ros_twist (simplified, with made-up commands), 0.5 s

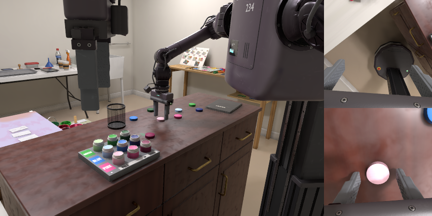R 279 -483 27, 0 0 -100, 64 -77 0, 60. L 450 243 342, 0 0 -100, 0 -100 0, 110. Base. Camera 392 587 429, -10 -94 -32, -99 10 3

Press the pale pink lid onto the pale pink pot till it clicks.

right_twist: {linear: {x: 0.000, y: 0.000, z: -0.020}, angular: {x: 0.01, y: -0.01, z: 0.00}}
right_gripper: {position: 0.020}
left_twist: {linear: {x: 0.000, y: 0.000, z: 0.000}, angular: {x: 0.00, y: 0.00, z: 0.00}}
left_gripper: {position: 0.110}
cmd_vel: {linear: {x: 0.000, y: 0.000}, angular: {z: 0.000}}
